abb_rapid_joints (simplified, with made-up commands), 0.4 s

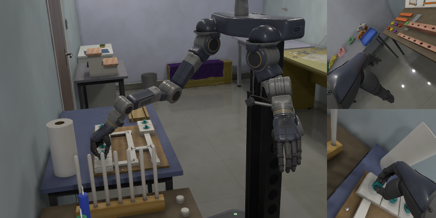R joints -6 51 -25 41 -4 -59 42, 694 -84 77, 0 0 -100, 98 -22 0, 6, tips 15 35 124, 24 56 125, 7 56 125, -10 43 56, -22 42 51. L joints 105 27 -49 120 16 -99 16, 268 539 215, 0 0 -100, -50 -87 0, 96, tips 15 12 123, 21 -106 124, 4 -106 125, -13 -107 122, -28 -104 102. Torso joints 652. Base. Camera 1021 1361 772, -38 -87 -33, -91 42 -6
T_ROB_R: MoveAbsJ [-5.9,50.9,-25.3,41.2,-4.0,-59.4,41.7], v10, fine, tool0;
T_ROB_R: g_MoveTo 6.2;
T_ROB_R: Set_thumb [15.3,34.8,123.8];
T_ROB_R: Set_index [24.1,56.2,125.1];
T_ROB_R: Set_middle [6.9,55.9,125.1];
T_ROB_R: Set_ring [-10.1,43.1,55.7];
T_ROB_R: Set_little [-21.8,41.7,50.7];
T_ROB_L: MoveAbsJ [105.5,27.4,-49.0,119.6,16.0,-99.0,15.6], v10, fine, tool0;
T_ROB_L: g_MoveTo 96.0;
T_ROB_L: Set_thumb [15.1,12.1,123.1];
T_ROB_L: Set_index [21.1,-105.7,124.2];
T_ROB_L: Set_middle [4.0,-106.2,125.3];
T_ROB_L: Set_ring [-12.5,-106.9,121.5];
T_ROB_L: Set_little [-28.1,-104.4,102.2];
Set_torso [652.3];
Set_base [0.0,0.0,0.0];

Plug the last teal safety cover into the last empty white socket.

T_ROB_R: MoveAbsJ [-6.1,50.9,-25.3,39.3,-4.0,-57.3,41.7], v30, fine, tool0;
T_ROB_R: g_MoveTo 0.2;
T_ROB_R: Set_thumb [17.2,50.4,118.7];
T_ROB_R: Set_index [21.8,49.5,122.4];
T_ROB_R: Set_middle [6.1,47.8,121.0];
T_ROB_R: Set_ring [-10.4,42.5,55.8];
T_ROB_R: Set_little [-21.2,41.2,51.1];
T_ROB_L: MoveAbsJ [105.3,27.4,-49.1,119.5,15.9,-99.0,15.7], v10, fine, tool0;
Set_base [0.1,0.0,0.0];
